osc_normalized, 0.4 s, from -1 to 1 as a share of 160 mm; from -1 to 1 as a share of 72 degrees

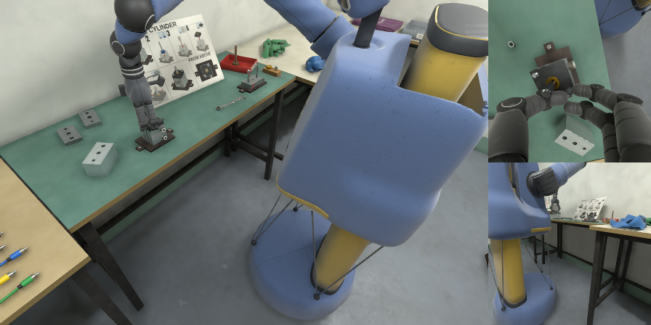R 598 278 890, 0 1 -100, -86 50 0, 0, tips 0 -15 159, 15 14 161, -15 1 156. Base. Camera -19 752 1420, 33 -64 -69, -87 -49 4

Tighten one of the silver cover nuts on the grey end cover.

[-0.034, 0.003, 0.005, -0.004, -0.003, 0.584, 0.83, 0.000, -0.027, -0.002, 0.000, 0.019, -0.002, 0.000, 0.075, 0.016, 0.000, 0.000, 0.000]
